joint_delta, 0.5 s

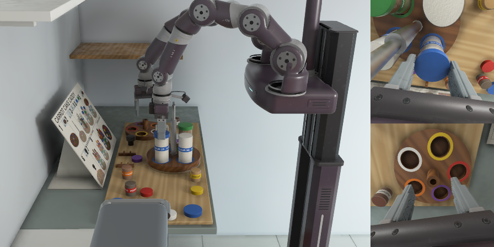R joints 12 61 27 54 0 38 67, 546 -296 108, 1 0 -100, 98 19 1, 65. L joints -20 47 23 83 0 26 19, 468 39 153, 1 0 -100, 2 100 0, 58. Torso joints 888. Base. Camera 436 1548 798, -3 -93 -37, -100 3 1

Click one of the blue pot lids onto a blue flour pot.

L501506501497500496499490 B500500500
